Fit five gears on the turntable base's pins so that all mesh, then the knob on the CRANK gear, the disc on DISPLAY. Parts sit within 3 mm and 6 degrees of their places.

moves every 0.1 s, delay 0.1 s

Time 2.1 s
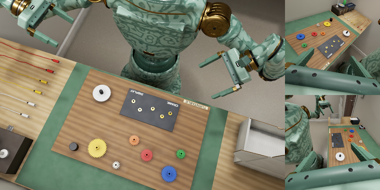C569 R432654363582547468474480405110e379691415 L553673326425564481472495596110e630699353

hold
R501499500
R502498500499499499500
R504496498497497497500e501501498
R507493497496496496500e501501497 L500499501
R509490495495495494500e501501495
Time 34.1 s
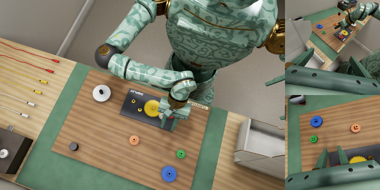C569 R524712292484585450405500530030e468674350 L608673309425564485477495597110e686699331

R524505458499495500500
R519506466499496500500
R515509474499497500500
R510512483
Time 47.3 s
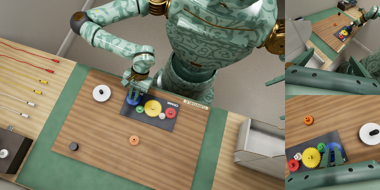C569 R488718326480589459411501545013e439675389 L608673309424564485477495597110e686699331

R500508501
R500509501
R500510500
R500509500
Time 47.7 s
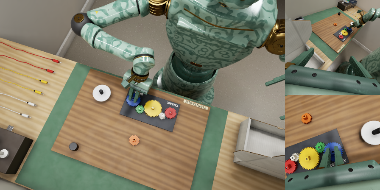C569 R488722326480589459411500545013e439678389 L608673309424564485477495597110e686699331

R500507501
R500503501
hold
hold
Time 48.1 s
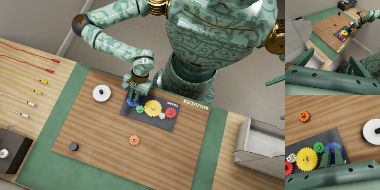C569 R488725326480589459411501545013e439679390 L608673309424564485477495597110e686699331

R500500500500500500510
R500500500500500500509
hold
hold
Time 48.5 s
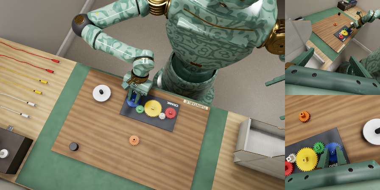C569 R488725326480589459411500545022e439680390 L608673309424564485477495597110e686699331

R500496501
R500490501
R496481497
R489472491500501501500
R478473483499502501526
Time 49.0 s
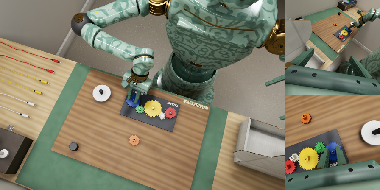C569 R487721326480589459411501545022e439677390 L608673309424564485477495597110e686699331

R467480474498502501500
R460490468498502501500
R457495466498502502500
R457498466497502502500
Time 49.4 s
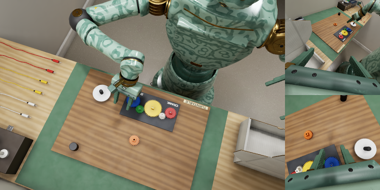C569 R475712316478588458412500547048e438674391 L608673309424564485477495597110e686699331

R457499467497502502500
R457499467497502502500
R457499466497503502500
R457499466497503502500
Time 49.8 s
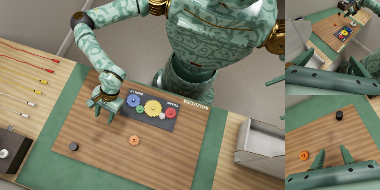C569 R457711301475586456413500550048e439676389 L608673309424564485477495597110e686699331

R457499466497502502500
R460501468497502502500
R463503471497502502500
R469505475498502502500
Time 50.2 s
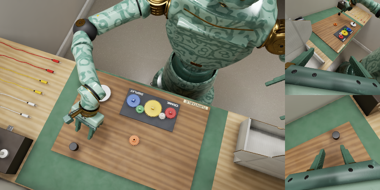C569 R439711286472585455415500553048e443678381 L608673309424564485477495597110e686699331

R476507481498501502500
R485510488
R492513494
R498511497
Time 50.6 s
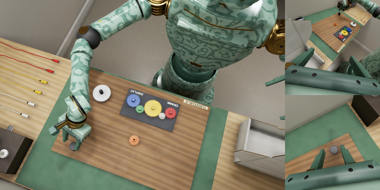C569 R429714278470583453416500555048e446679375 L608673309424564485477495597110e686699331

hold
hold
R500499501
hold
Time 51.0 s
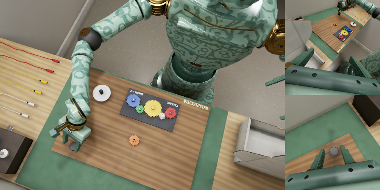C569 R428717277469583453416500555048e447681375 L608673309424564485477495597110e686699331

R500502501
R500505501
R500510500500501500500
R500515500
R500516501
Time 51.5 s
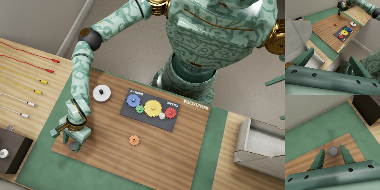C569 R428720277469583453417500555048e447682375 L608673309424564485477495597110e686699331

R499513501499500500500
R499508501
hold
hold
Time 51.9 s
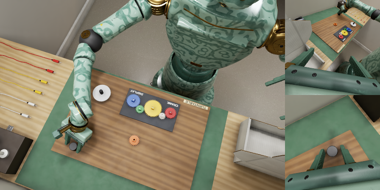C569 R428725277469583453417500555048e447684375 L608673309424564485477495597110e686699331

R500499501500500500460
R500499501500500500460
R500499501500500500469
hold
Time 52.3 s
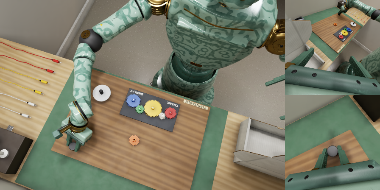C569 R428725277469583453417500555031e447684375 L608673309424564485477495597110e686699331

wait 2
R501493500 L505501504501498502500
R502484500 L511503508503496504500
R507470501500499499500 L520505513506494506500
R514462503500496499500 L528508517509492508500
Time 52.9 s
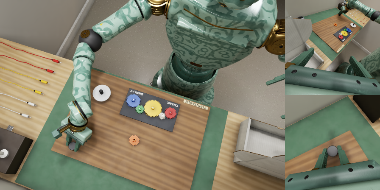C569 R428723277469583453417501555031e447683375 L610674311423562484474493596110e685703333

R530464507500492498500 L531512520510490510500
R545473510499488497500 L531515521510490510500
R553481512499486496500 L530518520510490510500
R557487512500485495500 L529521519510490510500
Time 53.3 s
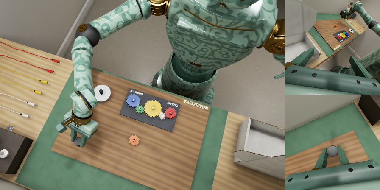C569 R440709280476583449411503546031e444679378 L622678318417552481464477590110e680718347

R558490513500484495500 L527526517511490510500
R559491513500484495500e497496505 L526531516511490510500
R558491513499484495500 L523537515510490509500
R559490513499484495500 L520543513510490509500
